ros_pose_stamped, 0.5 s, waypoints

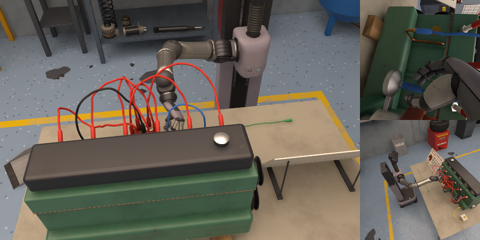R 604 -449 215, 50 -42 -75, 71 70 8, 27, tips 13 20 104, 20 59 105, 6 59 105, -8 34 56. Base. Camera 1388 -459 1102, -69 4 -72, 10 99 -4
pose: {position: {x: 0.6041, y: -0.4488, z: 0.2151}, orientation: {x: 0.371, y: 0.860, z: -0.100, w: 0.335}}
gripper: {position: 0.0265}
thumb: {thumb_x: 0.0129, thumb_y: 0.0198, thumb_z: 0.1042}
index: {index_x: 0.0200, index_y: 0.0589, index_z: 0.1050}
middle: {middle_x: 0.0055, middle_y: 0.0590, middle_z: 0.1050}
ring: {ring_x: -0.0084, ring_y: 0.0336, ring_z: 0.0564}
base: {forward: 0.0000, left: 0.0000, turn_left: 0.000}

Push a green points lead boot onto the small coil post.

pose: {position: {x: 0.5841, y: -0.4294, z: 0.2276}, orientation: {x: 0.372, y: 0.860, z: -0.100, w: 0.335}}
gripper: {position: 0.0263}
thumb: {thumb_x: 0.0127, thumb_y: 0.0192, thumb_z: 0.1041}
index: {index_x: 0.0200, index_y: 0.0588, index_z: 0.1051}
middle: {middle_x: 0.0055, middle_y: 0.0588, middle_z: 0.1050}
ring: {ring_x: -0.0084, ring_y: 0.0336, ring_z: 0.0556}
